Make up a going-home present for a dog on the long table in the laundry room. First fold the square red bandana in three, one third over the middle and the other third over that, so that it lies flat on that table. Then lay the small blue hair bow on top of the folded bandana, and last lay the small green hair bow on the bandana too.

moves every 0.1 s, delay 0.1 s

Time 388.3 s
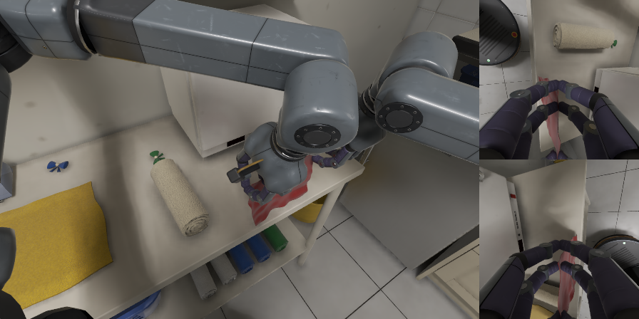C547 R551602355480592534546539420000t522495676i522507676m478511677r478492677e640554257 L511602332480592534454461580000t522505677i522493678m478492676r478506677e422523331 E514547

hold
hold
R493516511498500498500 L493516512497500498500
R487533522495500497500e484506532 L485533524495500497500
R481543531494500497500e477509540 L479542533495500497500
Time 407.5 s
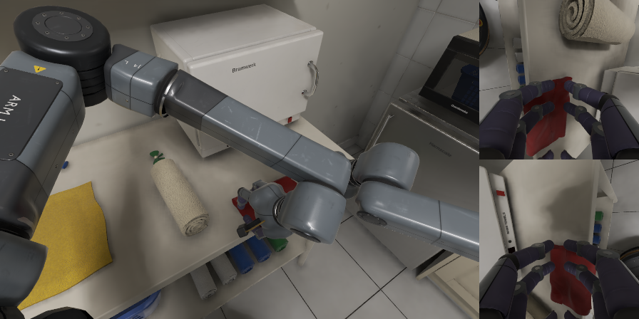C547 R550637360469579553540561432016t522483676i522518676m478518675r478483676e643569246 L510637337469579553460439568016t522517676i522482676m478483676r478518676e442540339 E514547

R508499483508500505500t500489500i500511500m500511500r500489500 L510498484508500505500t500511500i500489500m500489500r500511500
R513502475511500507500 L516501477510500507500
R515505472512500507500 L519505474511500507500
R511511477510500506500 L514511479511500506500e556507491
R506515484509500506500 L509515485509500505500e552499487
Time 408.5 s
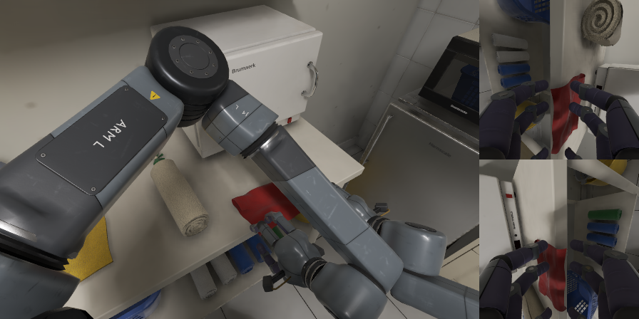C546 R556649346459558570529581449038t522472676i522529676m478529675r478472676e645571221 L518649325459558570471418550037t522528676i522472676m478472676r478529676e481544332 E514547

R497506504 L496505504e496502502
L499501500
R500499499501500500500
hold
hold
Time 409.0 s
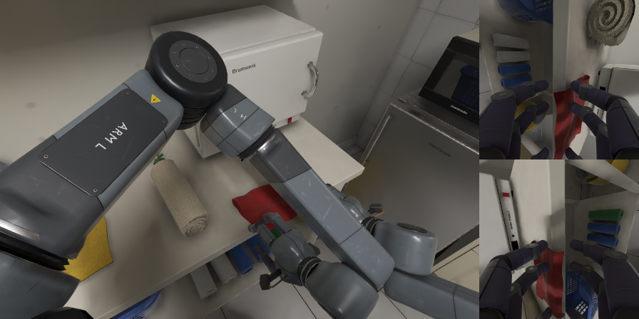C546 R555651348459558570529581450038t522472676i522529676m478529675r478472676e644575223 L517651326459558570470419550037t522528676i522472676m478472676r478529676e481546333 E514547

R498502506 L496501506
R496502511 L494502510
R495500511 L494501510
R495498509 L495498508
R497495504 L497495505
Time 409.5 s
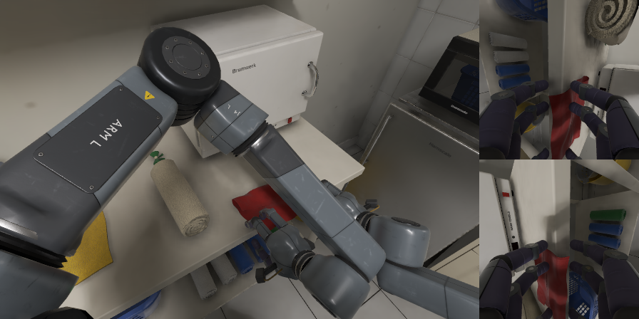C547 R554652351459558570529582450038t522472676i522529676m478529675r478472676e644576226 L516652329459558570470419550037t522528676i522472676m478472676r478529676e479545333 E514547

R499493501 L499493501
R501492499 L501492498
R501493497 L501492497
R501493498 L501493498
R500494499 L500494499
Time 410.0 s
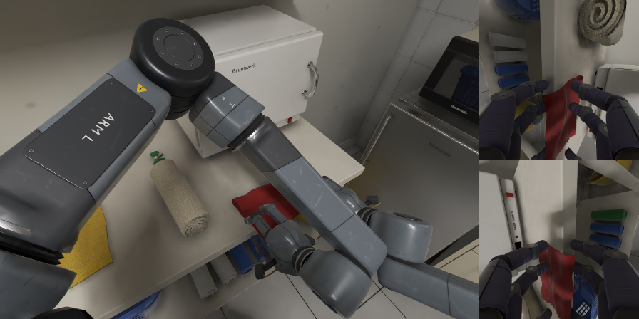C547 R553648352459558570529581450038t522472676i522529676m478529675r478472676e644575227 L515648330459559570470419551037t522528676i522472676m478472676r478529676e477542334 E514547

R499496501 L499496501
R499497502 L499498503
L499499502
hold
R500500500
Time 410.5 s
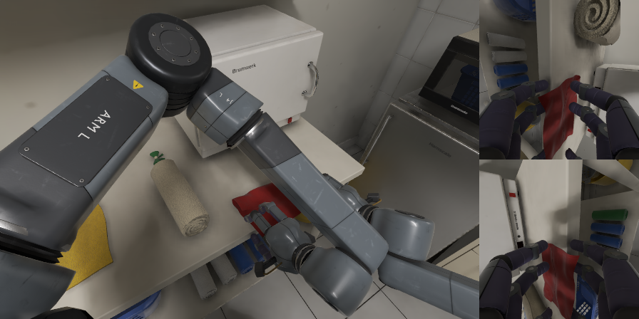C547 R553646352459558570529581450038t522472676i522529676m478529675r478472676e645574227 L515646330459559570470419550037t522528676i522472676m478472676r478529676e476541334 E514547

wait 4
R501500500
hold
R500500500
hold
hold
R500501499t500504500i500495500m500496500r500505500 L500500499t500495500i500505500m500505500r500495500
R501502498 L501501499
Rt500504500i500495500r500505500 L501502498t500495500i500505500m500505500r500495500
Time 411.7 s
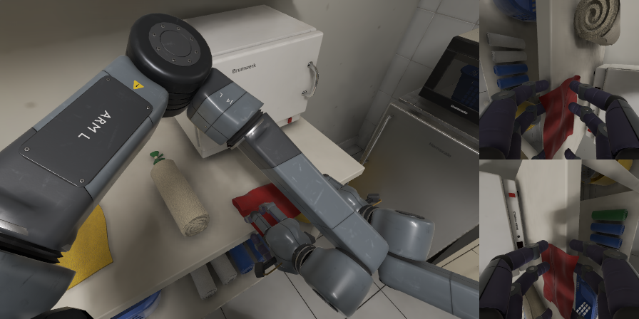C547 R553647352459558570529581450033t522474676i522526676m478527675r478474676e645574227 L515646330459559570470419550032t522525676i522474676m478474676r478526676e476541334 E514547

R501501498t500504500i500495500m500496500r500505500 L501502498t500495500i500505500m500505500r500495500
R501502498t500504500i500495500m500496500r500505500 L501502498t500495500i500505500m500505500r500495500
R501502498t500504500i500495500m500496500r500505500 L501502498t500495500i500505500m500505500r500495500
R501502499t500504500i500495500m500496500r500505500 L501502498t500495500i500505500m500505500r500495500
R500502499t500504500i500495500m500496500r500505500 L501502498t500495500i500505500m500505500r500495500
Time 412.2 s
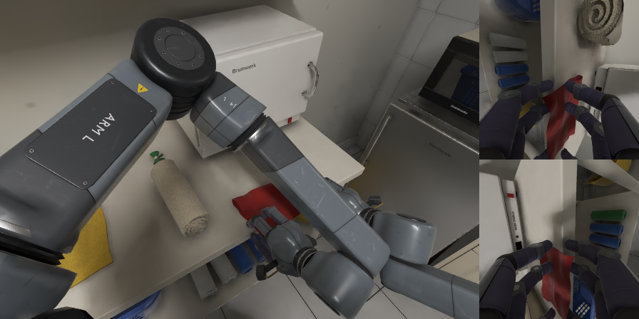C547 R554648351459558570529581450019t522480676i522519676m478521675r478481676e645574226 L516647329459558570470419550017t522518676i522481676m478481676r478519676e477542334 E514547

R500502498t500504500i500495500m500496500r500505500 L501502498t500495500i500505500m500505500r500495500
R501502498t500504500i500495500m500496500r500505500 L501502498t500495500i500505500m500505500r500495500
R501502498t500504500i500495500m500496500r500505500 L500502498t500495500i500505500m500505500r500495500
R500502498t500504500i500495500m500496500r500505500 L500502499t500495500i500506500m500505500r500495500
R500501498t500504500i500495500m500496500r500505500 L501502499t500495500i500506500m500505500r500495500
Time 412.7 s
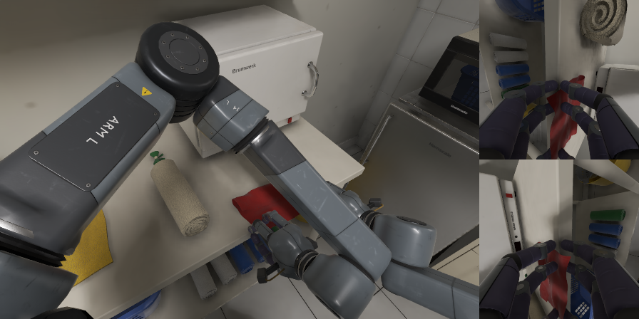C547 R554649350459558570529581450007t522486676i522512676m478516675r478488676e645574225 L516648328459558570470419550003t522510676i522488676m478488676r478512676e478543333 E514547

R501501499t500504500i500495500m500496500r500505500 L501502499t500495500i500506500m500505500r500495500
Rt500504501i500495500m500496501r500506500 Lt500494499i500507499m500506499r500494499
Rt500504500i500494499m500496500r500506499 Lt500495499i500508499m500508499r500492499
Rt500506500i500494499m500494500r500506499 Lt500497499i500505498m500505498r500495498
Rt500507499m500493499r500503499 L500500500t500491496i500513494m500512494r500488494
R500501500t500507499m500492499 Li500513494m500513494r500487494
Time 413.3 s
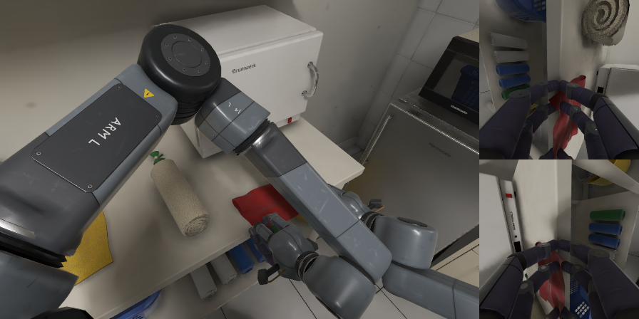C546 R555649350459558570529582450000t522491677i522507677m478512677r478492678e645574224 L517649328459558570470419550000t522507677i522492678m478491678r478510678e479544333 E514547

Rt500504498i500495498m500496498r500505498
Rt500509496i500486494m500488495r500515494 Lt500491496
hold
Rt500509496
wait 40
R499495503495500497500 L499496501495500498500
R499490504491500494500 L498491503491500495500
R497489504489500493500t500510496i500486494m500487495 L496488505489500493500i500513494m500513494
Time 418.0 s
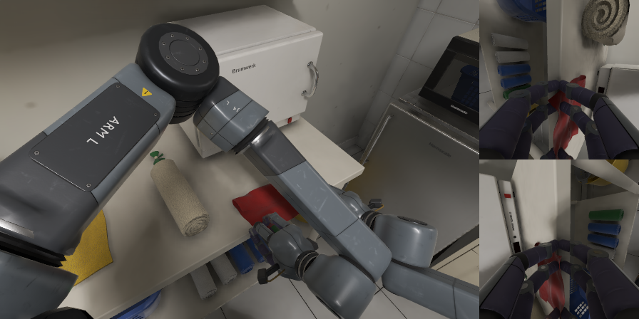C546 R554648350460560569530580448000t522493677i522507678m478510677r478492678e644573226 L516648328460561568470421553000t522506677i522492678m478491677r478510677e476543334 E514547

R495488505486500492500i500485493m500486494r500516493 L495487505487500492500t500490496i500515494m500515494r500485494
R494486506484500491500 L495486506485500491500i500514494m500514494
R494487507484500490500t500511495i500484492m500485493r500517492 L494487507484500491500t500489495i500516493m500516493r500484493
R494487509484500490500t500512495i500483492m500484493r500518492 L493488509484500491500t500488494i500517492m500517492r500483492
R493488511484500490500t500513494i500481491m500482492r500519491 L492490510485500491500i500518491m500518492r500482492
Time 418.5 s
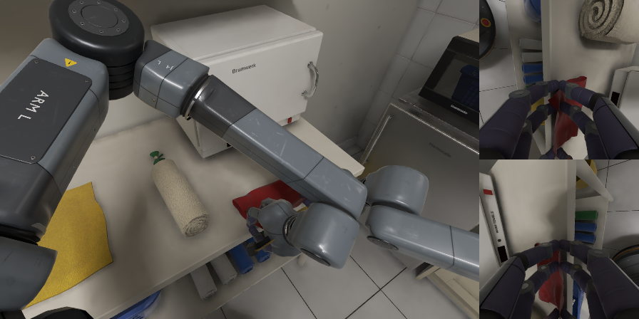C546 R553643352470581550541558430000t522494677i522507678m478510677r478492678e644567241 L514642330471582550459442571000t522506677i522492678m478491678r478509677e451535338 E514547

R492490512484500490500i500480490m500481491r500520490 L491491511485500491500t500487494i500519491m500519491r500481491
R491492514484500490500t500514493i500479490m500480491r500521490 L491493513484500491500t500486493i500521490m500521490r500480490
R490493516484501490500t500515493i500478489m500479490r500523489 L491495515484499491500t500485493m500522490r500478490
R489495517484501490500t500516492i500477488m500478489r500524488 L490497516485499491500i500523489m500523489r500477489
R490498516484500491500i500476488m500476489r500525488 L489498515485500491500t500484492i500524488m500524488r500476488
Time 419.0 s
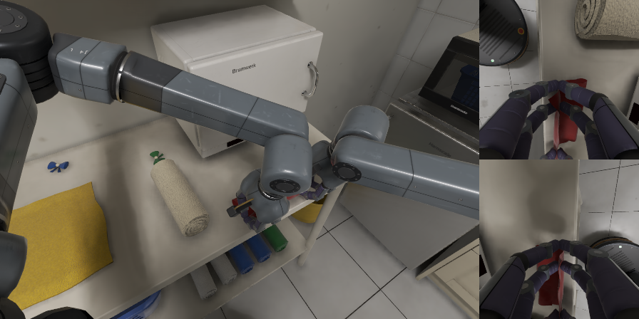C546 R549638358487596523549526417000t522494677i522507677m478510677r478492678e635562267 L511638336486597522451474583000t522505677i522492677m478491677r478509677e421537335 E514547

R490501515485500491500t500517492i500474487m500475488r500526487 L490501515484500490500t500483491i500525487m500525487r500475487
R491502514485500491500t500518491i500473486m500474487r500527486 L491503514485500490500t500482491i500526486m500527486r500474487
R491504513486500491500t500519490i500472485m500473486r500528485 L491504513486500491500i500527486m500528486r500473486
R492504512488500492500i500471484m500472485r500529484 L492505511488500493500t500481490i500528485m500529485r500472485
Rt500520489i500470483m500471484r500530483 L495504507493500496500t500480490i500530484m500530484r500471485
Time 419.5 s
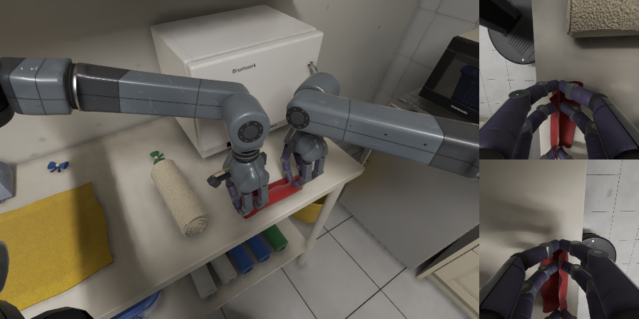C547 R545639365502600495550495414000t522494677i522507677m478510678r478492678e615559290 L506638342502600496450505586000t522505677i522492677m478491677r478509677e403546328 E514547

R500501501499500499500t500521489i500469483m500470484r500531483 L499501502t500479489i500531483m500531483r500469484
R502500499i500468482m500469483r500532482 Li500532482m500532482r500468483
Rt500522488i500467481m500467482r500533481 Lt500478488i500533481m500533481r500467482
Rt500523487i500466480m500466481r500534480 Lt500477487i500534480m500534480r500466481
Rt500524487i500465479m500465480r500535479 Li500535479m500535479r500465480
